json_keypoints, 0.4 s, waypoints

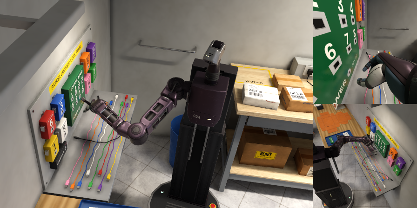R 137 -641 1029, -2 -66 -75, -100 2 1, 13, tips 13 22 105, 13 57 105, 6 37 62, -8 34 55, -18 33 50. Base. Camera 1429 54 2152, -79 -18 -59, -28 96 8
{"arm": {"points": [139.4, -561.9, 1119.9, 153.9, -640.9, 1029.2, 121.0, -640.3, 1029.4], "thumb": [12.9, 21.5, 104.6], "index": [12.8, 57.3, 105.1], "middle": [5.6, 36.9, 61.9], "ring": [-8.0, 33.8, 55.0], "little": [-17.7, 33.1, 49.7]}, "base": [0.0, 0.0, 0.000]}

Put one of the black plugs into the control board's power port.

{"arm": {"points": [193.4, -575.3, 976.7, 216.8, -647.9, 882.6, 183.9, -652.0, 883.4], "thumb": [13.2, 21.2, 104.6], "index": [12.7, 56.9, 105.0], "middle": [5.5, 37.1, 61.6], "ring": [-8.0, 34.0, 54.7], "little": [-17.3, 33.1, 49.1]}, "base": [0.0, 0.1, 0.000]}
